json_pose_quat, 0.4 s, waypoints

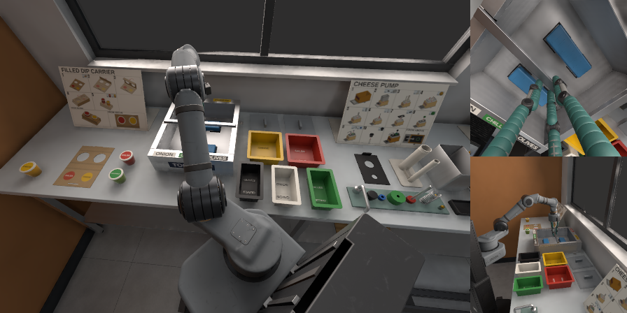R 617 -217 128, 2 -2 -100, 68 -73 3, 26. Base. Head -42 52. Camera -3 118 741, 46 -41 -79, -67 -74 0
{"arm": {"position": [0.617, -0.217, 0.128], "rotation": [0.014, 0.931, 0.365, 0.007], "gripper": 0.026}, "base": [0.000, 0.000, 0.000], "head": [-0.734, 0.903]}

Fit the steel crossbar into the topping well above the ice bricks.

{"arm": {"position": [0.617, -0.217, 0.119], "gripper": 0.001}, "head": [-0.736, 0.904]}
